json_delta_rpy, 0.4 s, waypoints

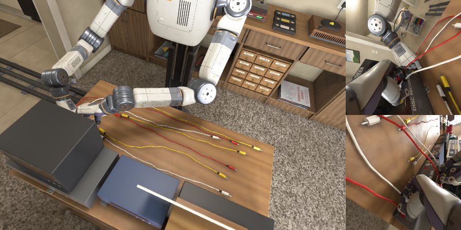R 603 -275 820, 53 -22 -82, 1 97 -26, 1, tips 18 35 106, 18 57 108, 6 45 62, -10 43 56, -22 42 51. L 604 -168 901, 53 -18 -83, 1 98 -21, 2, tips 18 -34 107, 18 -57 109, 7 -46 62, -10 -43 56, -22 -42 51. Camera 900 251 1572, -60 -15 -79, -36 93 10

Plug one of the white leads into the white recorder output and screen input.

{"right": {"position": {"x": 4.0, "y": -0.2, "z": 1.7}, "rotation": {"roll": 0.0, "pitch": -0.2, "yaw": -0.5}, "grip": 0.00, "thumb": {"thumb_x": 1.0, "thumb_y": 12.0, "thumb_z": -6.0}, "index": {"index_x": 2.6, "index_y": -11.1, "index_z": -6.5}, "middle": {"middle_x": 0.0, "middle_y": -0.8, "middle_z": 0.5}, "ring": {"ring_x": -0.1, "ring_y": 0.2, "ring_z": -0.1}, "little": {"little_x": 0.7, "little_y": -0.8, "little_z": 0.7}}, "left": {"position": {"x": 3.3, "y": 0.6, "z": -0.8}, "grip": 0.00, "thumb": {"thumb_x": 1.3, "thumb_y": -15.0, "thumb_z": -8.0}, "index": {"index_x": 3.0, "index_y": 15.0, "index_z": -9.1}, "middle": {"middle_x": 0.0, "middle_y": 1.5, "middle_z": 1.3}, "ring": {"ring_x": -0.3, "ring_y": 0.6, "ring_z": 0.2}, "little": {"little_x": 0.7, "little_y": 0.8, "little_z": 0.6}}}
